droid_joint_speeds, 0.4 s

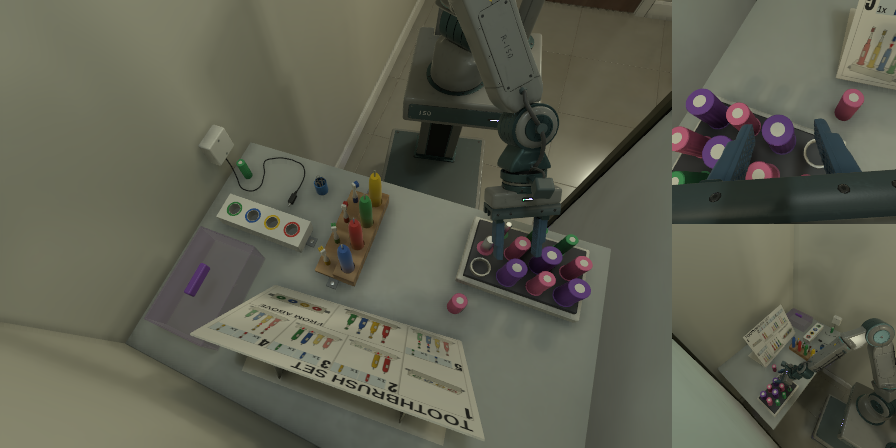R joints 34 31 59 122 -106 23 -87, 604 145 141, 66 20 -72, 27 -96 -1, 56. Torso joints 472. Camera 889 -54 775, -39 -20 -90, -24 96 -11

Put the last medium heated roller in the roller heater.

[-0.10, 0.29, -0.30, -0.43, 0.10, 0.06, -0.22, 0.49, 0.000]
